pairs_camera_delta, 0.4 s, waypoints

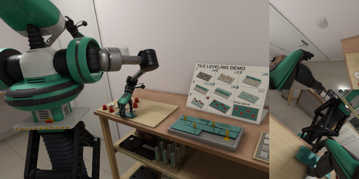R -47 159 1206, 11 94 31, -61 31 -73, 57, tips 15 11 124, 24 82 126, 7 83 126, -10 40 66, -21 39 59. L -362 -287 1322, 14 94 33, -18 35 -92, 96, tips 15 12 123, 21 -106 124, 4 -106 125, -13 -107 122, -28 -104 102. Base. Camera 1412, -13 -93 -33

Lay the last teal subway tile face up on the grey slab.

R: position x=+0 y=+2 z=+1 rotation rx=-0.2 ry=+0.0 rz=+0.2 grip=-20 thumb thumb_x=+0 thumb_y=+5 thumb_z=+0 index index_x=+0 index_y=-4 index_z=+0 middle middle_x=+0 middle_y=-6 middle_z=+0 ring ring_x=+0 ring_y=+0 ring_z=+0 little little_x=+1 little_y=+0 little_z=-1 | L: position x=+1 y=+0 z=+0 | base forward=+0 left=+0 turn_left=+0.0
